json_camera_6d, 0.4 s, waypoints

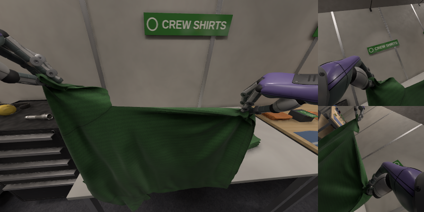R 243 8 292, -5 45 89, -75 -60 27, 0, tips 14 38 124, 21 50 126, 3 49 125, -12 47 122. L -223 -53 220, 37 35 86, -1 93 -38, 0, tips 14 -42 125, 23 -50 126, 8 -53 127, -13 -47 121. Base. Head -5 28. Camera 1396, 0 -88 -47
{"right": {"position": [0.243, 0.008, 0.292], "rotation": [-0.659, 0.654, -0.370, -0.750, -0.605, 0.268], "gripper": 0.000, "thumb": [0.014, 0.038, 0.124], "index": [0.021, 0.050, 0.126], "middle": [0.003, 0.049, 0.125], "ring": [-0.012, 0.047, 0.122]}, "left": {"position": [-0.223, -0.053, 0.220], "rotation": [0.927, -0.130, -0.352, -0.013, 0.927, -0.375], "gripper": 0.000, "thumb": [0.014, -0.042, 0.125], "index": [0.023, -0.050, 0.126], "middle": [0.008, -0.053, 0.127], "ring": [-0.013, -0.047, 0.121]}, "base": [0.000, 0.000, 0.000], "head": [-0.087, 0.489]}

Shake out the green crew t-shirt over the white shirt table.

{"right": {"position": [0.241, 0.046, 0.352], "rotation": [-0.660, 0.654, -0.369, -0.750, -0.605, 0.268], "gripper": 0.000, "thumb": [0.020, 0.072, 0.107], "index": [0.019, 0.028, 0.116], "middle": [0.005, 0.040, 0.120], "ring": [-0.012, 0.046, 0.121]}, "left": {"position": [-0.227, -0.017, 0.284], "rotation": [0.928, -0.131, -0.349, -0.011, 0.927, -0.375], "gripper": 0.000, "thumb": [0.019, -0.077, 0.106], "index": [0.018, -0.028, 0.115], "middle": [0.004, -0.040, 0.119], "ring": [-0.013, -0.047, 0.121]}, "base": [0.000, 0.000, 0.000], "head": [-0.087, 0.489]}
